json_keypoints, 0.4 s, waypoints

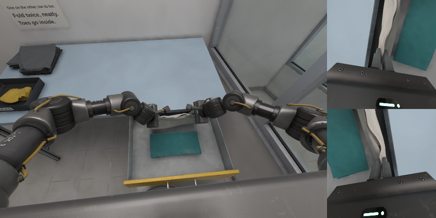R 536 -204 826, 40 27 -88, 91 -1 41, 8. L 537 -18 826, 39 -28 -88, -91 1 -41, 7. Base. Head -6 56. Camera 121 -7 1531, 55 -6 -83, -10 -99 0
{"right": {"points": [488.4, -237.2, 931.2, 523.7, -204.1, 820.6, 548.9, -204.5, 831.9]}, "left": {"points": [490.5, 15.3, 931.2, 525.3, -18.0, 820.5, 549.6, -18.3, 831.4]}, "base": [0.0, 0.0, 0.000], "head": [-0.104, 0.979]}

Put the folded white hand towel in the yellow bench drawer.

{"right": {"points": [377.5, -235.5, 838.1, 418.2, -203.0, 729.3, 440.9, -203.2, 740.6]}, "left": {"points": [380.2, 16.5, 838.7, 419.7, -17.1, 729.7, 441.7, -17.3, 740.5]}, "base": [-0.2, 0.0, 0.000]}
